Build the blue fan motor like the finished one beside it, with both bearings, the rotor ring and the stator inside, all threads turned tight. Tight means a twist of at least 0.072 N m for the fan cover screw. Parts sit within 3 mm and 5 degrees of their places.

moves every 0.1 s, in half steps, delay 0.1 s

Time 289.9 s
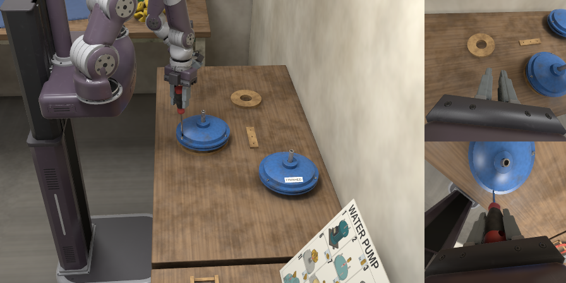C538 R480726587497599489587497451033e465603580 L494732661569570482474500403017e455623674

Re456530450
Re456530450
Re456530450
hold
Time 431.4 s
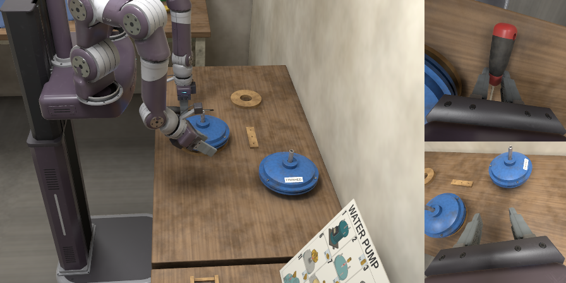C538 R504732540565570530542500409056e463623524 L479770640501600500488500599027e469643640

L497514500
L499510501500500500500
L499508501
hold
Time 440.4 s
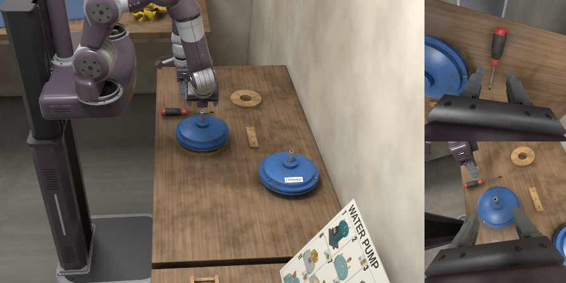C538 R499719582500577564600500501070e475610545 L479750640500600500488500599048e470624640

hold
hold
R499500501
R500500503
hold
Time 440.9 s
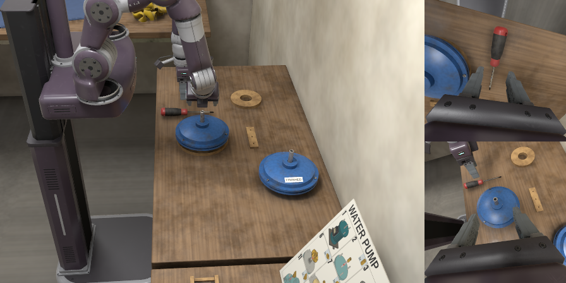C538 R499719582500577564600500501070e475610545 L479750640500600500488500599048e470623640

hold
hold
hold
hold
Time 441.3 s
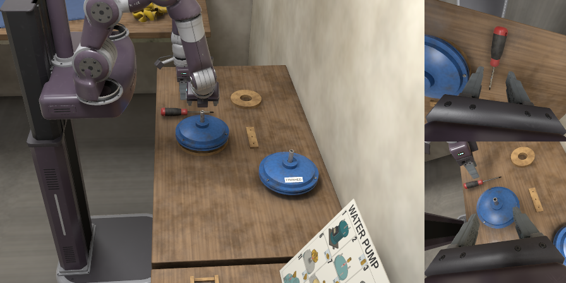C538 R499719582500577564600500501070e475610545 L479750640500600500488500599048e470623640

hold
hold
hold
hold
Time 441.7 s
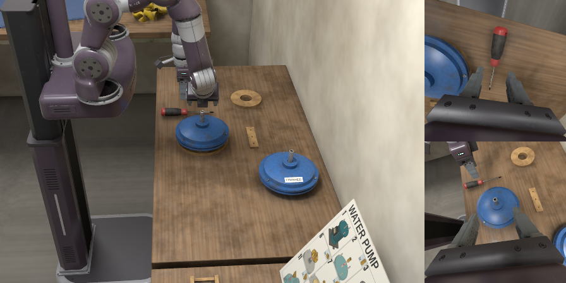C538 R499719582500577564600500501070e475610545 L479750640500600500488500599048e470623640

done
